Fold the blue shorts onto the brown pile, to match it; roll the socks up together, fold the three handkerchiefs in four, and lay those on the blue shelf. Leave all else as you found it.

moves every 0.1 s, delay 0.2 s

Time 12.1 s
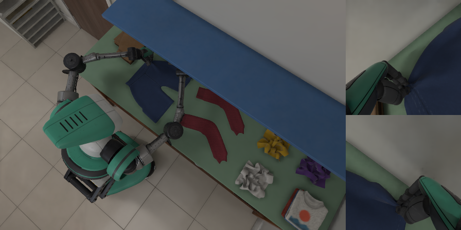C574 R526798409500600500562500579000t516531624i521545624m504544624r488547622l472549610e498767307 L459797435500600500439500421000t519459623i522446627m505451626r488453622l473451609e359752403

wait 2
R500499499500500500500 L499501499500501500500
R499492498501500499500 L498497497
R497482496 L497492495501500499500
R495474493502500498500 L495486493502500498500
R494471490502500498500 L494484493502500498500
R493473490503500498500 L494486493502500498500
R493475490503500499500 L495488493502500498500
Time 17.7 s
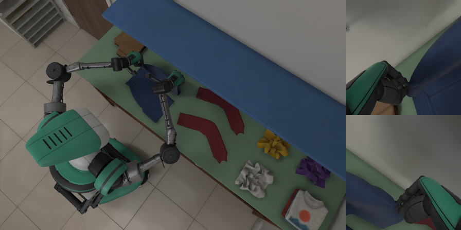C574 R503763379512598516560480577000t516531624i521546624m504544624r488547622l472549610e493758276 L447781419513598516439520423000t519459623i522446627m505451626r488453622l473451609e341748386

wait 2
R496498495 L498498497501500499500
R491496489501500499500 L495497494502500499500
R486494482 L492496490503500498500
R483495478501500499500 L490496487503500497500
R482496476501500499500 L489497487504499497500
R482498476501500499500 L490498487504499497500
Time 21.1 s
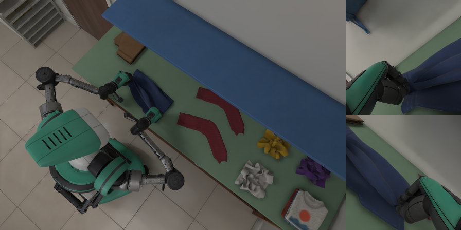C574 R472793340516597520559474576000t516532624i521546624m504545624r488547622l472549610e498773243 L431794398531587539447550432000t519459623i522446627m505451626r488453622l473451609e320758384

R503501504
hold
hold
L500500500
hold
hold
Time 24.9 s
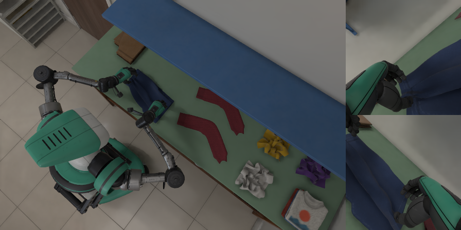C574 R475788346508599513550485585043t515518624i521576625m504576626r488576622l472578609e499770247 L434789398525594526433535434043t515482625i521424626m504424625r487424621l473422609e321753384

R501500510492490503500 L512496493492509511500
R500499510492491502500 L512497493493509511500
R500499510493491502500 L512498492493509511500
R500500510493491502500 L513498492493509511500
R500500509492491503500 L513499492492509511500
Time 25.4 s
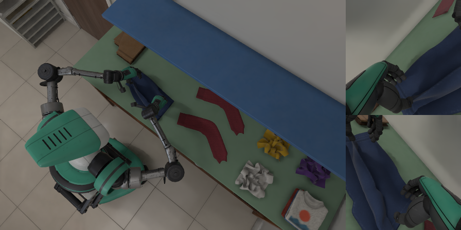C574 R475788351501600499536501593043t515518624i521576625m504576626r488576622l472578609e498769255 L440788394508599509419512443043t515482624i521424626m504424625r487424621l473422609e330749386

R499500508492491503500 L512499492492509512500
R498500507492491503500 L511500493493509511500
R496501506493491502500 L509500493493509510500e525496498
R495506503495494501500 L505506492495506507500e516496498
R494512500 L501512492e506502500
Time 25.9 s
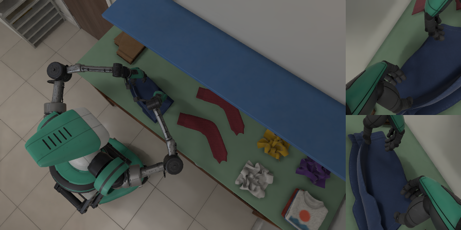C574 R474788355497599485519516597043t515518624i521576625m504576626r488576622l472578609e497768264 L445788390488599496410487458043t515482624i521424626m504424625r487424621l473422609e344746386

R494515498 L499515492500500501500e500505501
R494514498500500500500 L498515493e498504501
R497509498 L498508496500500500500e498503501
R499503499 Le498503501
hold
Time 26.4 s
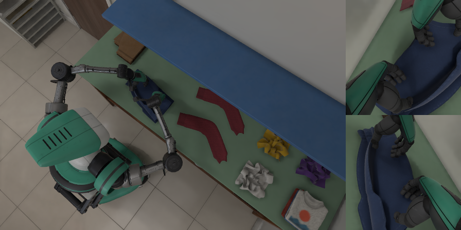C574 R472794355497598480514521597043t515518624i521576625m504576626r488576622l472578609e496770265 L446794385480598493409479463043t515482624i521424626m504424625r487424621l473422609e348747386

L500499500
hold
hold
R498500498 L498500497
R496500495 L497500495
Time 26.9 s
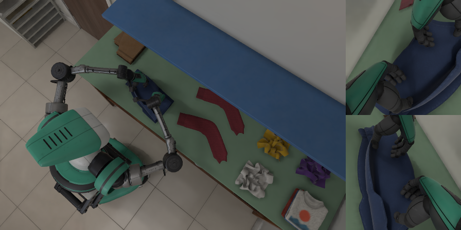C574 R472794355497598480514520597043t515518624i521576625m504576626r488576622l472578609e496770266 L446794385481598492409479463043t515482624i521424626m504424625r487424621l473422609e348747386

R494499492e502497494 L494499492
R493499490 L493498491
R491499489 L492499489
R491499488 L492499489
R492499488 L492499490
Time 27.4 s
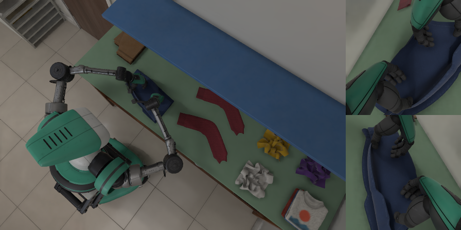C574 R469794352497598480514520597043t515518624i521576625m504576626r488576622l472578609e497770263 L444794383481598492409479463043t515482624i521424626m504424625r487424621l473422609e346747386

R492499489 L492499490
R492499490 L493500490
R493499491 L494499492
R495499494 L495499494
R496499496 L497499495e497495499
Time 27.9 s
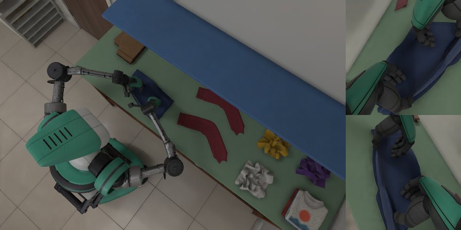C574 R465794347497598480514520597043t515518624i521576625m504576626r488576622l472578609e498770260 L440794377481598493409479463043t515482624i521424626m504424625r487424621l473422609e342747386

R498500498 L498500497e499496499
hold
R500500499
hold
R499499499
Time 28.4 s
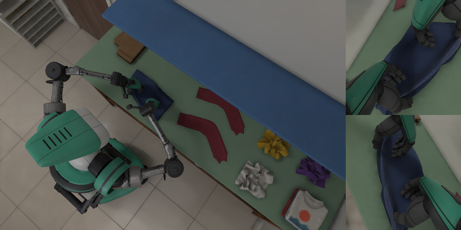C574 R463794345497598480514521597043t515518624i521576625m504576626r488576622l472578609e498770259 L438794375480598492409479463043t515482624i521424626m504424625r487424621l473422609e341746386

R496499495 L496499495
R492499490 L492499490
R490498487 L490498487
R490498487499500500500 L490498487
R491498487 L490497488499501500500
R491497487 L490497489
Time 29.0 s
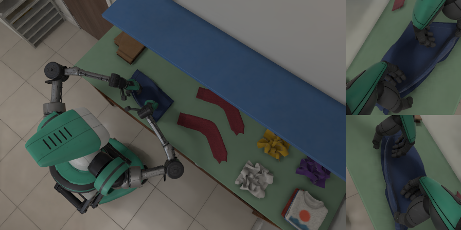C574 R461794341497598480514520597043t515518624i521576625m504576626r488576622l472578609e498770257 L436794372481598493409479463043t515482624i521424626m504424625r487424621l473422609e339746386

R492494488 L490495489
R493493489 L491493490500500500500
R496494493 L494494494
hold
hold
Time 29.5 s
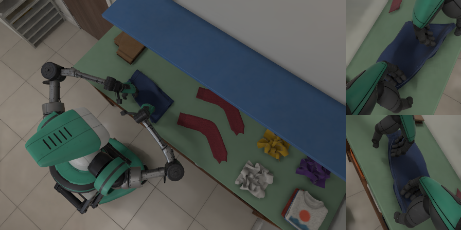C574 R456791335497598479514521597043t515518624i521576625m504576626r488576622l472578609e499769254 L430791366481598492409479464043t515482624i521424626m504424625r487424621l473422609e335746386

R500500500
hold
R501497499501499500500 L498496502500502499500
R504494498501498500500 L496492505501504498500
R509490496502498500500 L493486510501508497500
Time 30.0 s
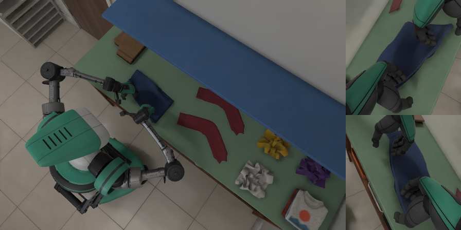C574 R456791334497598479514521597043t515518624i521576625m504576626r488576622l472578609e499769255 L430791366481598492409479464043t515482624i521424626m504424625r487424621l473422609e335746386

R514486495502497500500 L490481515501511496500
R517484494503496500500 L488478519501513496500e478501497
R519484494503497500500e502493483 L486479520501513496500e478501496
R521485494503497500500 L486482521501513495500e478505496
R522485494503496500500 L487484521501514495500e480505496
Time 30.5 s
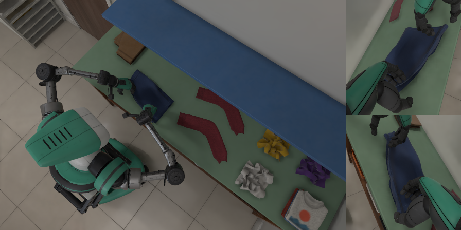C574 R462785332498599483508517598043t515518624i521576625m504576626r488576622l472578609e499767248 L426783373486599497403485480043t515482624i521424626m504424625r487424621l473422609e325747384

R524488493503496500500 L486488522501513496500
R526489493504497500500 L487490523500512497500
R529489492504498500500 L486492524500512497500
R531490492504497500500 L486492524500512497500
R533490492505497500500 L485492524500512497500
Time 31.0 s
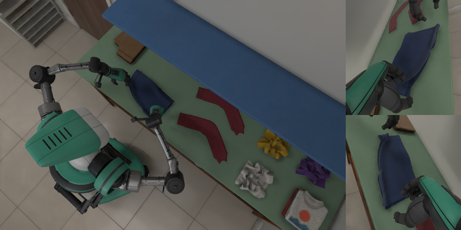C574 R473779329499599488503512599043t515518624i521576625m504576626r488576622l472578609e499765239 L420777384493600500400493501043t515482624i521424626m504424625r487424621l473422609e318749383

R535491492505497500500 L486493525500512497500
R535493491504498500500 L486495525500511498500
R533494492504498500500 L488497523499510498500
R527495494503498500500 L490498518499508498500
R521496495502499499500 L492499513500505499500
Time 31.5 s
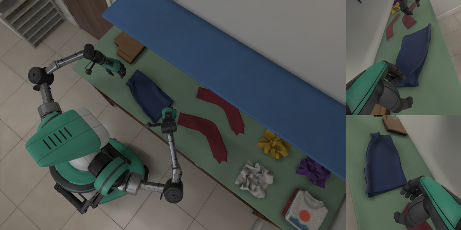C574 R490774325499600496498504600043t515518624i521576625m504576626r488576622l472578609e498765229 L413773397498600501403498522043t515482624i521424626m504424625r487424621l473422609e315752382

R512498497501499499500 L495499508500503500500
hold
R501500500500500500500
hold
hold
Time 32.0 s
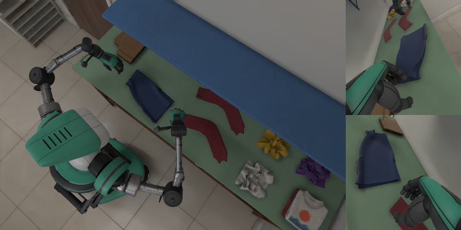C574 R499773323500600500496500600043t515518624i521576625m504576626r488576622l472578609e497765226 L409772403500600500405500531043t515482624i521424626m504424625r487424621l473422609e315753383

L502501501501498500500
L506502504501496501500
L511505506501492503500e508493502
L515507507501489505500e512493503
L517510506501487506500e515495504
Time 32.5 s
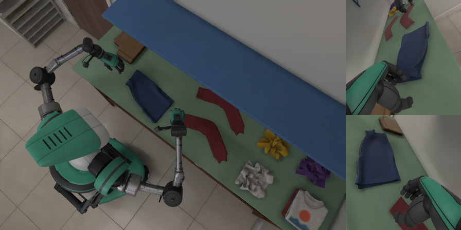C574 R499773323500600500496500600043t515518624i521576625m504576626r488576622l472578609e497765226 L412774404498600500403498525043t515482624i521424626m504424625r487424621l473422609e317752383

R500499499 L518513505501487506500e516497504
L517515502501487506500
L517517500501487506500
L516518497501487506500
L515519495501487506500
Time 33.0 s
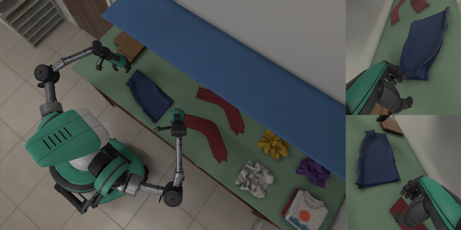C574 R499773323500600500496500600043t515518624i521576625m504576626r488576622l472578609e497764226 L419780406488599500401488505043t515482624i521424626m504424625r487424621l473422609e324750385

L514520493500488505500
L513520493500490504500
L511518494500492503500
L509514494500494503500
L505508496500496502500
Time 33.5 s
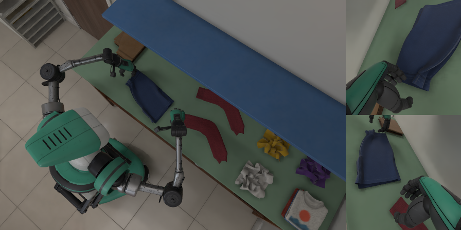C574 R500773323500600500496500600043t515518624i521576625m504576626r488576622l472578609e497765226 L427790403479598497404478484043t515482624i521424626m504424625r487424621l473422609e331750386

hold
hold
hold
hold
L497500497e496496499
L495501494
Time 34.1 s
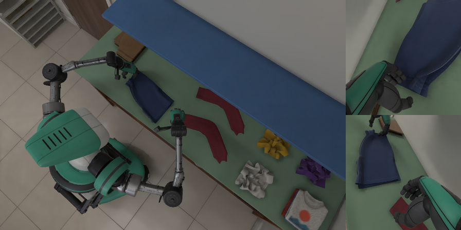C574 R499773323500600500496500600043t515518624i521576625m504576626r488576622l472578609e497765226 L428793402477597496405476479043t515482624i521424626m504424625r487424621l473422609e334750386

L492500490
L490501487499501500500
L488500485
L488500485
L489499485
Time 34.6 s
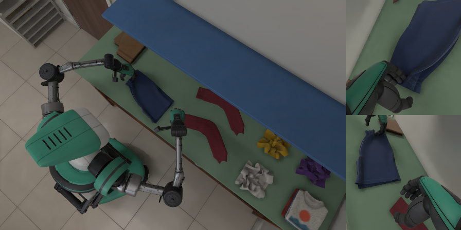C574 R500773323500600500496500600043t515518624i521576625m504576626r488576622l472578609e497765226 L425793398477597495405476480043t515482624i521424626m504424625r487424621l473422609e330750386

L489499485
L489499485
L489498486
L488495487
L488491490
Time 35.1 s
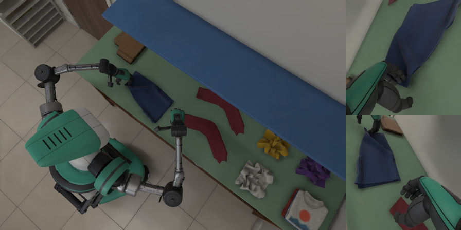C574 R500773323500600500496500600043t515518624i521576625m504576626r488576622l472578609e497765226 L418793390477597495405476480043t515482624i521424626m504424625r487424621l473422609e323751385

L491489495499504499500
L494488500499509497500
L496489504500513496500
L497490507500514495500e494500498
L499490509500515495500e497500499
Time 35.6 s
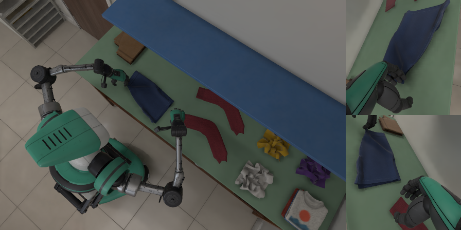C574 R500773323500600500496500600043t515518624i521576625m504576626r488576622l472578609e497765226 L414788388480598497403479491043t515482624i521424626m504424625r487424621l473422609e318751383

L501490512500515495500e499501500
L502490515499515495500e503500501
L504491518499514495500e506500502
L506493519500513495500e509501503
L507495519500512496500e512503504
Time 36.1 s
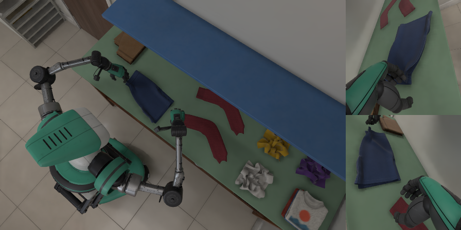C574 R500773323500600500496500600043t515518624i521576625m504576626r488576622l472578609e497765226 L415784394487599501402488515043t515482624i521424626m504424625r487424621l473422609e317751383

L506496517500509497500
L505497513500506498500
L502499506
L501499502
hold
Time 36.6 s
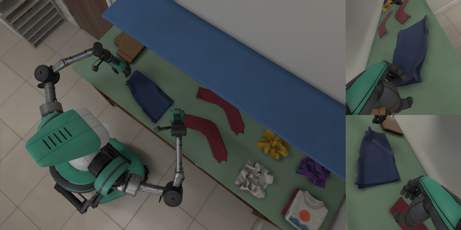C574 R500773323500600500496500600043t515518624i521576625m504576626r488576622l472578609e497765226 L418782402493600502405493531043t515482624i521424626m504424625r487424621l473422609e323752385

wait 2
B501506500
B503516500
B505528500
B507538501
B508548501
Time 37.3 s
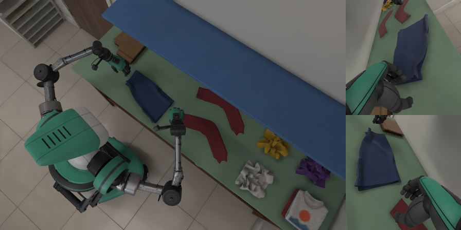C574 R496773327500600500496500600043t515518624i521576625m504576626r488576622l472578609e493765230 L415781406493600502405493531043t515482624i521424626m504424625r487424621l473422609e319752389

B510556500
B511562500
B512566501
B512569501
B512569500
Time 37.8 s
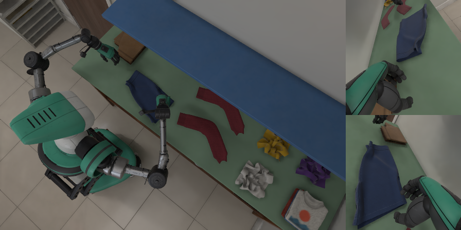C574 R478773347500600500496500600043t515518624i521576625m504576626r488576622l472578609e478765247 L397781426493600502405493531043t515482624i521424626m504424625r487424621l473422609e304752406

B511566500
B511561501
B510555501
B509548501
B506538500
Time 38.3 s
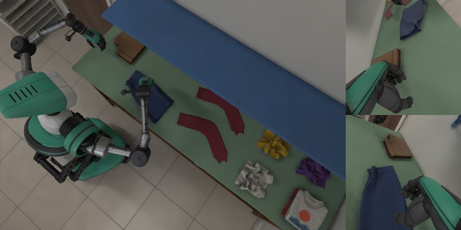C574 R455773373500600500495500600043t515518624i521576625m504576626r488576622l472578609e455765274 L374781452494600502405493530043t515482624i521424626m504424625r487424621l473422609e281752432

B505527500
B502515500
hold
hold
hold
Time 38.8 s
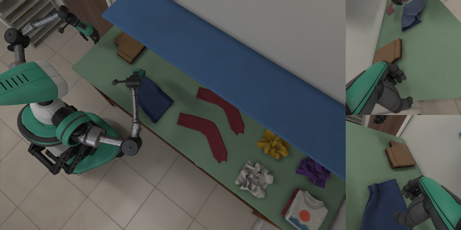C574 R445773385500600500495501600043t515518624i521576625m504576626r488576622l472578609e443765287 L364782463494600502405493530043t515482624i521424626m504424625r487424621l473422609e269752445

hold
hold
R497500503500497500500t500495500i500505500m500506500r500505500l500505500 L498499500500500499500
R495501507500493500500t500494500 L497497500
R492502512500489500500l500504500 L494496500499499498500
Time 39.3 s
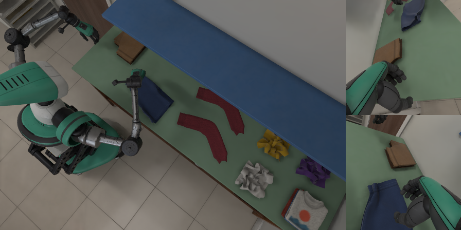C574 R445773384500600500495500600044t515518624i521576625m504576626r488577622l472579609e443765287 L364782463493600502405493530043t515482624i521424626m504424625r487424621l473422609e269752445

R490504515500486500500r500502500 L492495501499499497500
R489506515500484500500i500501500 L489494502499499497500
R489507515500484500500 L487493502499499497500
R489509514500484500500 L486491501499499497500
R490510513500484500500 L486490502499499497500
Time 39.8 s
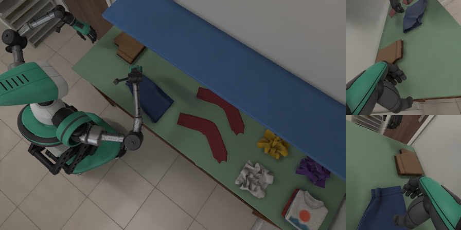C574 R441775391500600500473500596055t515512624i521581625m504582626r488582622l472584609e445767295 L360779463498600501404498529043t515482624i521424626m504424625r487424621l473422609e265753444

R491511511501485500500 L485490503499500497500
R491511511501485501500 L484490503499500497500
R491512510500484501500 L483489503499499497500
R490513509500484500500 L482488502499499496500
R491515508500484500500 L480487503499498495500
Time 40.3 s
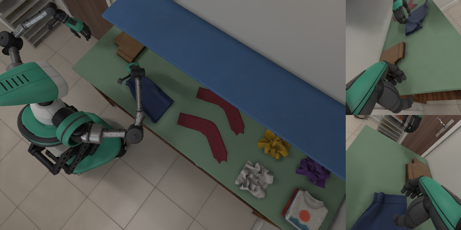C574 R436780397500600500447500585055t515512624i521581625m504582626r488582622l472584609e445771304 L353774465504600499404504528043t515482624i521424626m504424625r487424621l473422609e258753442

R492516507500485500500 L478486504498498494500
R493517506500486500500 L479486504498498494500
R494516505500488500500 L480487504498499495500
R496513503500491500500e499502506 L484489503499499496500
R497509502500493500500 L489492502499499497500
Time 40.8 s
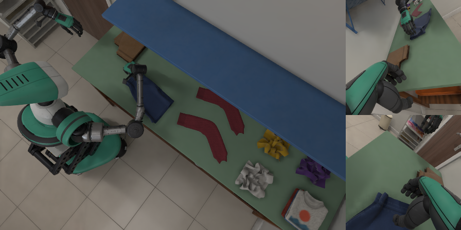C574 R432789401500600500426500568055t515512624i521581625m504582626r488582622l472584609e444774312 L343768466513599497404514525043t515482624i521424626m504424625r487424621l473422609e249755437

L495496500
R499501500 L498499500
hold
hold
R500501500
R501505500
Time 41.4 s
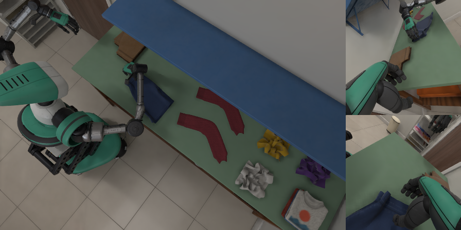C574 R431792402500600500421500561055t515512624i521581625m504582626r488582622l472584609e444775314 L339765467517598496404517524043t515482624i521424626m504424625r487424621l473422609e245755435

R501510500
R501513500
R501513501
R500510501
R500506500
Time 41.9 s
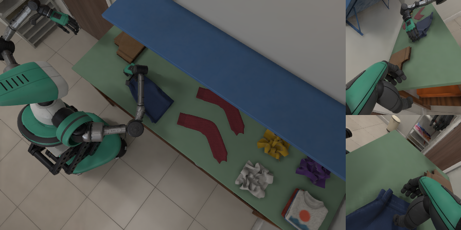C574 R432796402500600500421500561055t515512624i521581625m504582626r488582622l472584609e444777313 L339765467517598496404517524043t515482624i521424626m504424625r487424621l473422609e245755435

R500504499
Rt500501500
R500504500500500500500
Rt501501500
hold
